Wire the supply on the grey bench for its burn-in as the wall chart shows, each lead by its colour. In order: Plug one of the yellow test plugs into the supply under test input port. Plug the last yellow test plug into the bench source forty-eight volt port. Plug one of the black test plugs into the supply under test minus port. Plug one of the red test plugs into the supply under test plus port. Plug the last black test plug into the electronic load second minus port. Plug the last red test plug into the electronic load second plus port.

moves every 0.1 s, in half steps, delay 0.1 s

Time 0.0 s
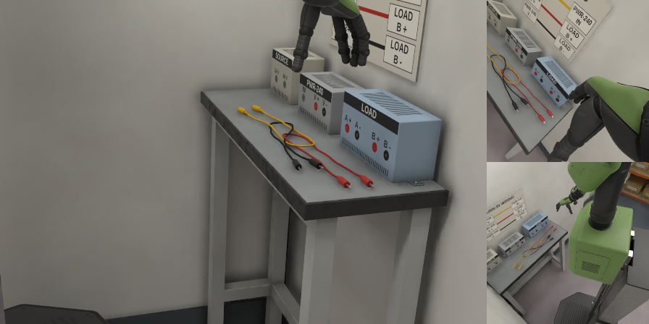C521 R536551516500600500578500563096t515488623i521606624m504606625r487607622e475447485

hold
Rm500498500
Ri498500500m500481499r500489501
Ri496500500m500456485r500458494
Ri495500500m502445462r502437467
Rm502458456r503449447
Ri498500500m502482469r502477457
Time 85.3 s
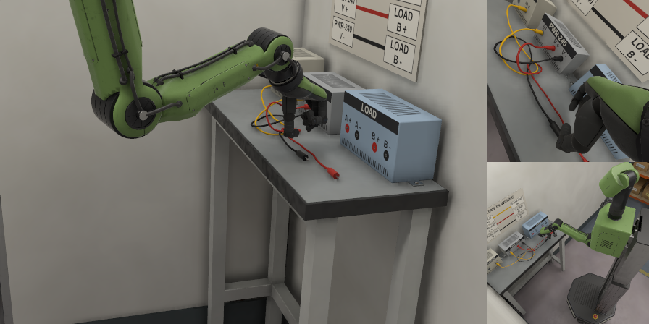C521 R536600567511599500569493572015t517526607i517568608m506543574r490540566e458569506

R500500496
hold
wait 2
B500500504
B500500517
B500500531
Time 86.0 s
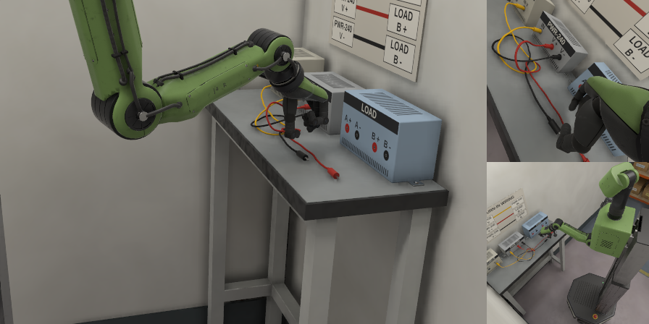C521 R536600566511599500569492572015t517526607i517568608m506543574r490540566e459570505

R500500502 B500500536
B500500528
hold
hold
hold
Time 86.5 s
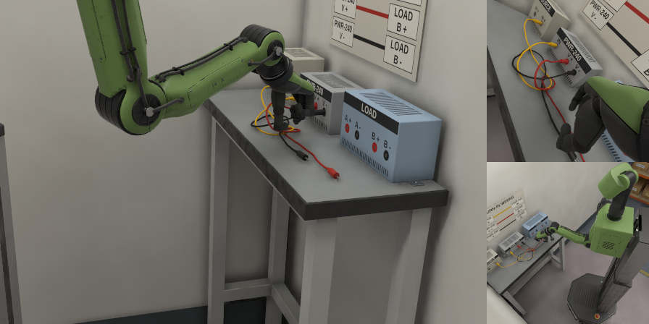C521 R531600578511599501562493578015t517526607i517568608m506543574r490540566e459570510

hold
hold
R510486469502512500500
R521478440502522500500
R527494441500522502500
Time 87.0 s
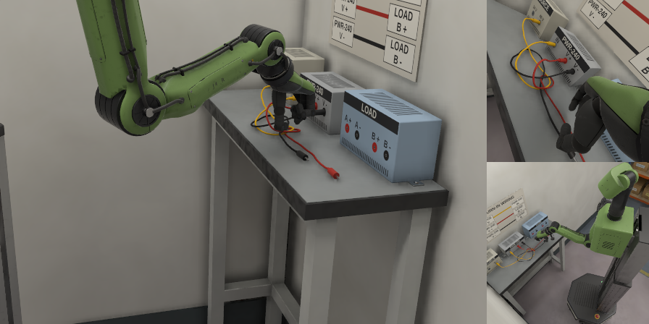C521 R532599575511599501565492576015t517526607i517568608m506543574r490540566e460570508

R527516459497516506500
R519518480496508503500
hold
hold
hold
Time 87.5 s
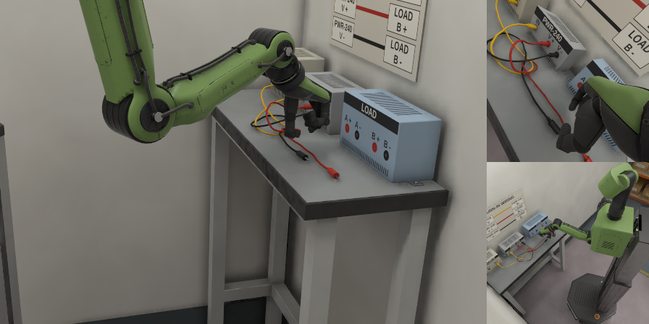C521 R537600566509600498573495568015t517526607i517568608m506543574r490540566e464570501

hold
hold
hold
R500500502
hold
hold
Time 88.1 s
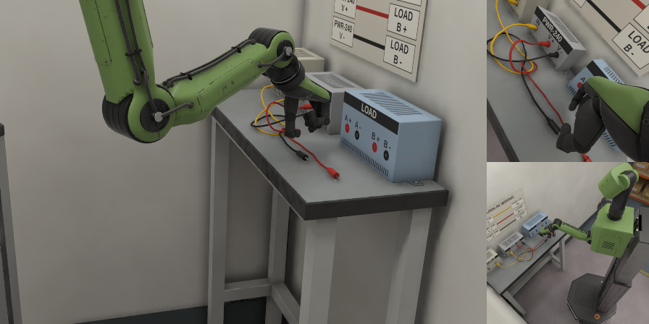C521 R537600566509600498573495568015t517526607i517568608m506543574r490540566e464570501

hold
R500526500
R500550500
R500556500
R500544500502502500500
R500530500
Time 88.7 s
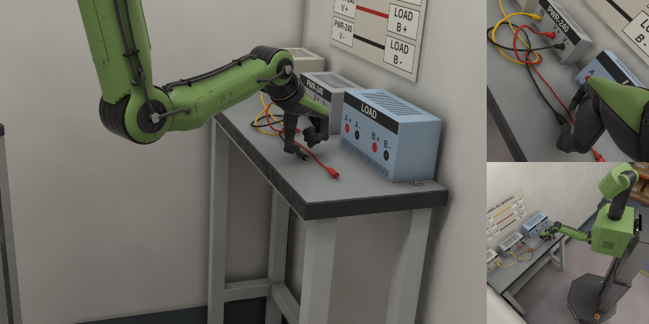C521 R537610566508600498573495568015t517526607i517568608m506543574r490540566e463570500

R498520500500500500500
R500510500
R500504500
Rt500499500
hold
R500502500498498500500t500504500i500496500
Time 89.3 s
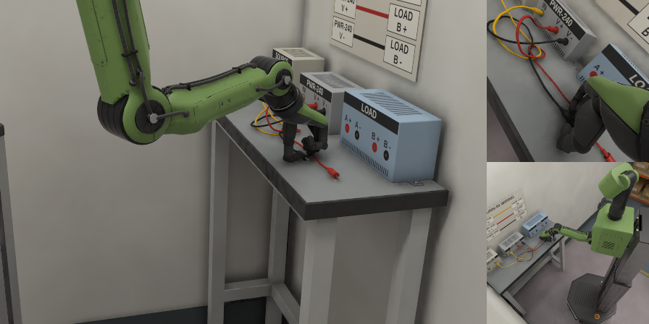C521 R537613566508600499573495568015t517526606i517568608m506543574r490540566e462571500

R498502500495490493500i500495500
R496502500489480489500
R496502500486474484500i500496500
R496504500486472484500t500502501
R494504499488474482500
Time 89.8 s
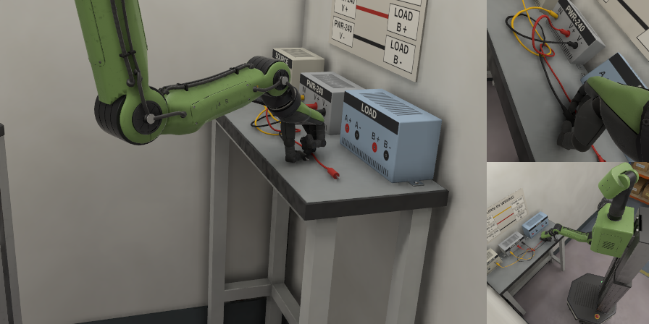C521 R537613566518598493562494578008t518530606i518564608m506543574r490540566e461571500

R492504497488474482500i500499500
R494504497488474480500t500501500i501496499m500500499r500500499
R496504500488474480500t500503498i501493497m500500497r500500497
R498504500489476478500t500504498i502492496
R498504500491476479500i501494498m500500497r500500497
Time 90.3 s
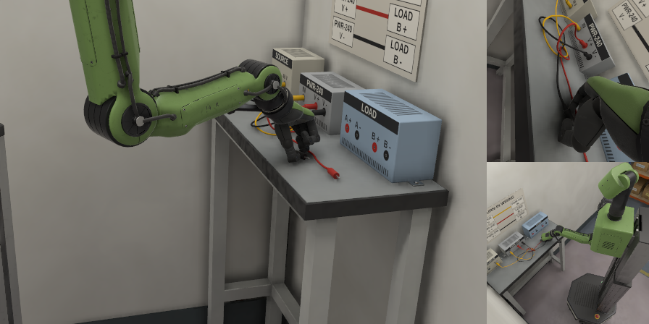C521 R536613566539591489539494592002t519534604i518559606m506543571r490540563e456571499

R498502500491478477500t499503500m500500497r500500497
R498502500493478475500t499501501i500498500m500500497
R498504500493480473500t499500501i500499500m500500497r500500497
R498504500493480473500t500499501i500499500m500500497r500501498
R498504500493482471500t500498501i500499500m500501499
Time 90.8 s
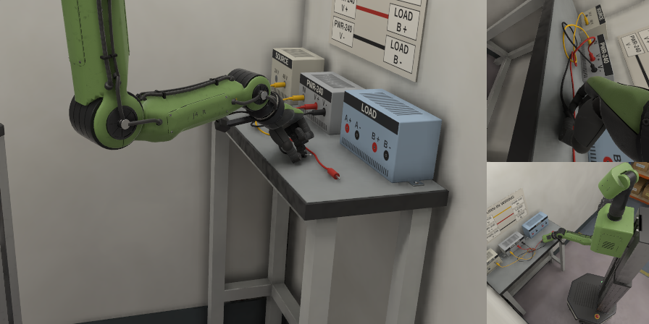C521 R537612566559581492521494598002t518535605i518560607m506543567r490540560e452572497

R500504500495484471500m500501501r500501501
R498506500496484469500t499498502i500499500m500500503r500500502
R498506500496486469500m500500503r500500503
R498506500498488468500t500498502m500500503r500500503
R498504502498490469500
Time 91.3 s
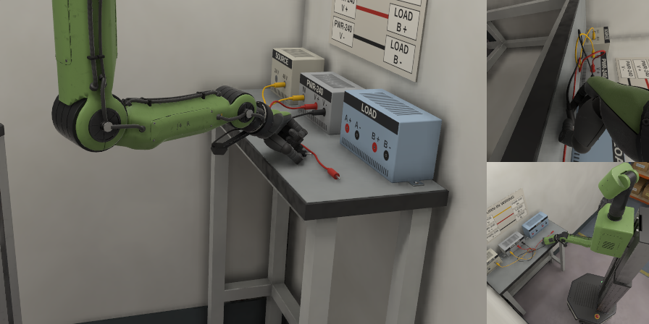C521 R537611566579561499506494600004t517533605i518561608m506544569r490541561e446572494

R498504500498494482500m500500502r500500502
R500504500i500499499m500500502
hold
hold
Rm500500501r500499501
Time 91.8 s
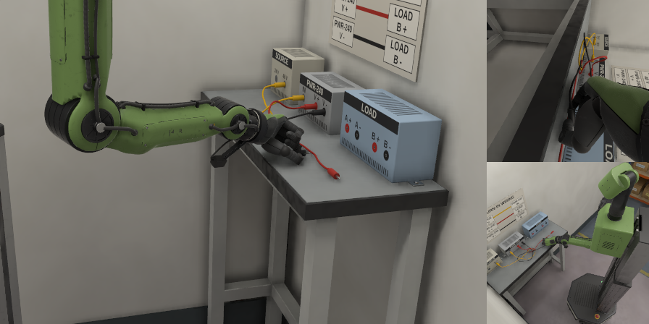C521 R537611566586552501502494600004t517533605i518561608m506544572r490541564e444572493

R500504502500500504500t500499501i500499500
R497504506501504512500t501500500i500500501m500500499r500500499
R497502508502506520500t501498500i500502500m500500499r500501499
R497504510501506522500t501499500
R497504508500504516500
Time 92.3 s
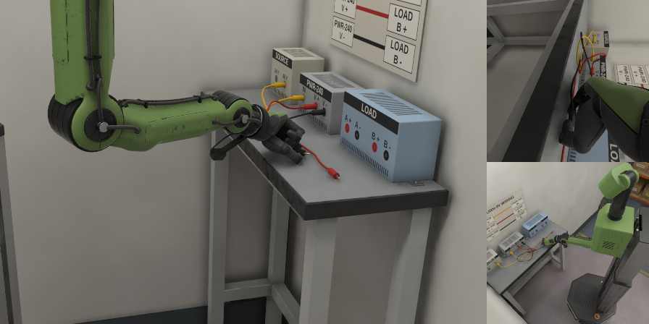C521 R536611567580560500505494600006t517532605i518562608m506543571r490541563e445572494

R497504506
R498504504500500504500t501500500
hold
hold
R500502502501506512500t501496500i499505501
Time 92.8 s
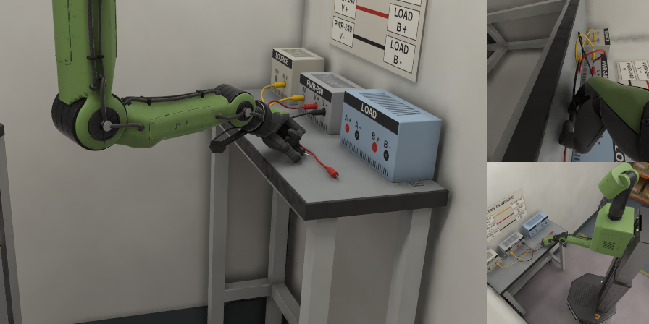C521 R536612568577564499506494600006t516531605i518562608m506543571r490541564e446572496

R500500502503510525500t501492501i498509500m500500501r500500501
R502500502503514529500t501491502i498509500m500500502r500499502
R504498500505514529500t501492501i499504499
R502500500505516529500t502494501i500499500m500500502
R502500502505518527500r500500501
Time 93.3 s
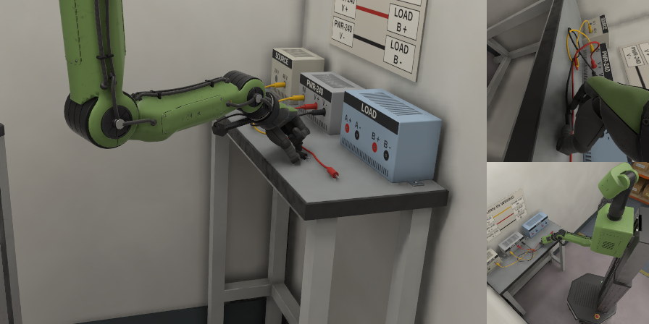C521 R535612568558581493519494598020t516522606i517570608m506543574r490540565e451572499

R502500502507518525500t502498501
R502500502507520525500t502500501
R500500502507522523500t502501501
R500500502509522521500t502502500
R502500502509522521500t502502500
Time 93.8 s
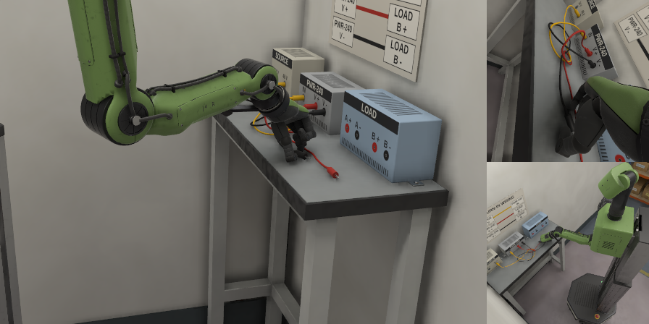C521 R535612569539592490537495593020t517521607i517569608m506543574r490540566e455571501

R502500502510524519500t501502500
R502500500510524519500
R502500500510522517500t500502500
R502498500507514509500
Rt499502500
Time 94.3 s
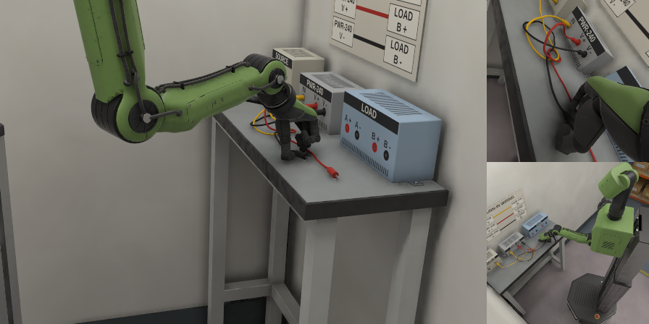C521 R535612569520598493556495583017t518524607i517569608m506543574r490540566e459571503

hold
R500500500500500500500
Rt500503500i501496500
R504500497500502500500t500504500i501495500
R509498491i501495500
R507498493495492493500t500503500i500496500
R502500498490480485500
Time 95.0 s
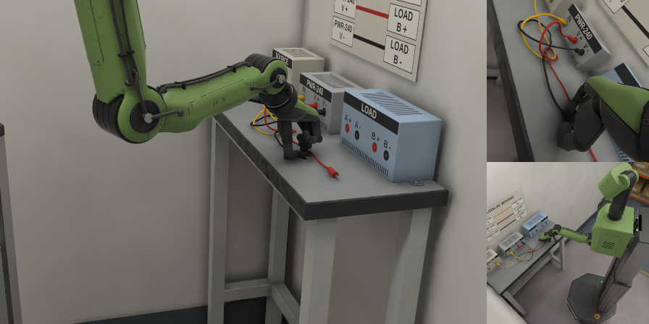C521 R536612568520598492557495582010t517529607i518564608m506543574r490540566e460571502

R498502502488474480500t500502500
R498500502491474479500t500499499
R498500500491476477500t500501499i501496499m500500499r500500499
R500502500491476477500t500502500i500499500m500501500r499500500
R500502502491478477500t500502499i500498499r500500499
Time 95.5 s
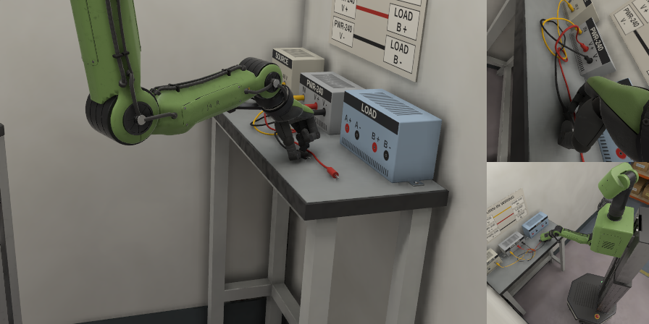C521 R536612568539592490538494592007t517530606i518562608m506543574r490540566e457571501

R498502502493478475500t501504498i501496498m500500497r500500497
R498502500493480473500
R498502500493480471500t500503499m500500497r500500497
R498502500495482471500t500502500i500498500m500500497r500500497
R498504500496484469500t499501500m500500497
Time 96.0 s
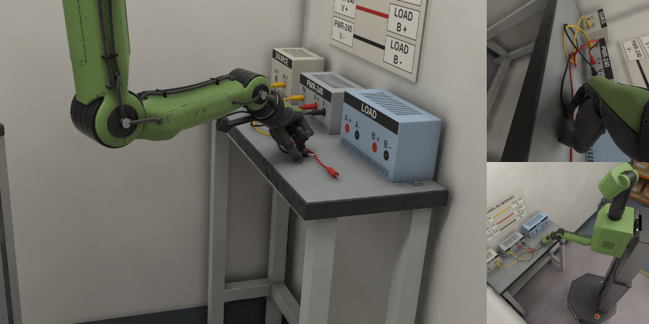C521 R537612568562579493518494598003t518533605i519559607m506544571r490540563e451572498

R498506502496486469500t499500500i499499500r500501498
R498506500497488471500t499499500i500499500r500501500
R500504500498492482500m500500501r500500501
Rt500499501i500499500m500500502r500500502
Rm500500503r500500502
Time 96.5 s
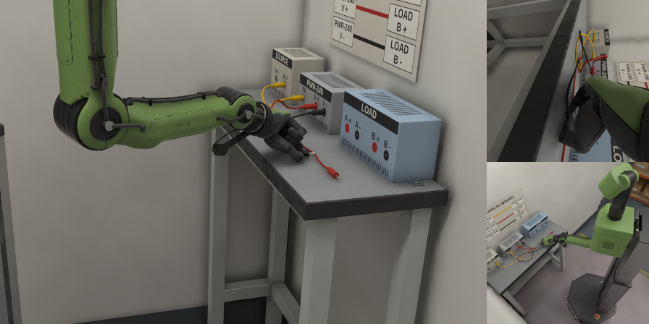C521 R537611568580560500505495600004t517533605i518560608m506544568r490541561e446572496

R500504500500500500500t500499501r500500502
Rm500500502r500500502
hold
Ri500498499m500500502
Rt501502500i501496498m499500500
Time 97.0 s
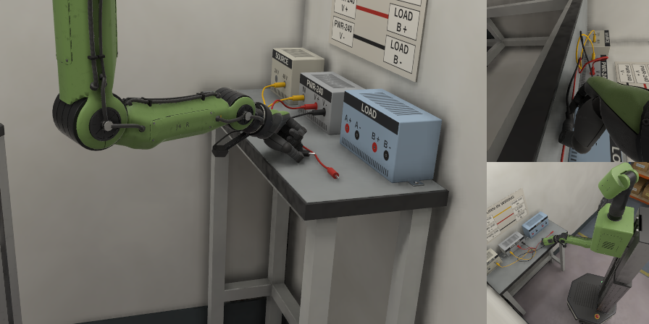C521 R537611568580560500504495600004t517532605i518560608m507543571r490541564e446572496

Rt501505499i501493496m500500497r500500497
Rt501506498i502492495
R500500500t501507498i501492496m500500497
R502490500i501494498m500500497r500500497
R502474498498498500500m500500497
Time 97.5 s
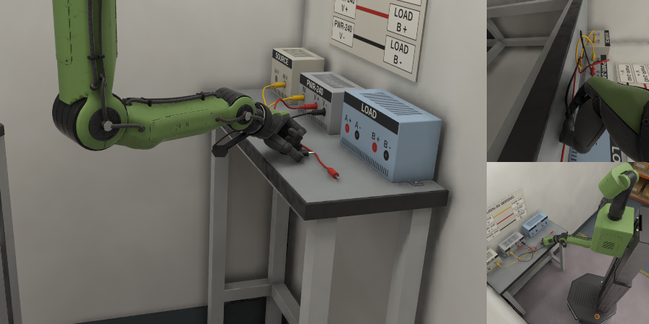C521 R537611568580560500504495600002t517533606i519558606m506543568r490541561e446572496

R505454491490496497500t501508497i501494498m500500497r500501497
R510444481483492494500i501493497m500500497r500501497
R518440470471488492500
R523444460463486491500
R530458455457484493500t501508496m500501499r500501499
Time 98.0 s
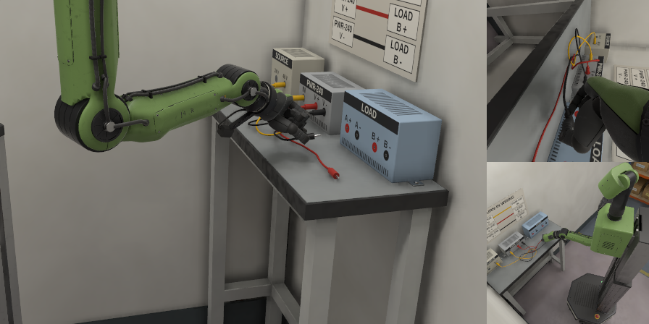C521 R539600564582557496499508600002t518534607i518557607m506543564r490542557e448572494

R536476454454484496500
R540486454454486498500
R542492455454486500500
R544504453453488504500
R548514453455488507500
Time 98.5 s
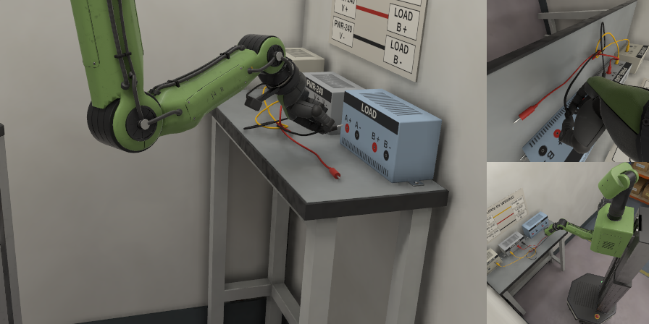C521 R549593552586550487486548587002t518534607i518557607m506544563r490543556e462571491

R552524454457490509500
R549530458461490509500
R538534466471492509500
R525534479483496506500
R513522492492498503500
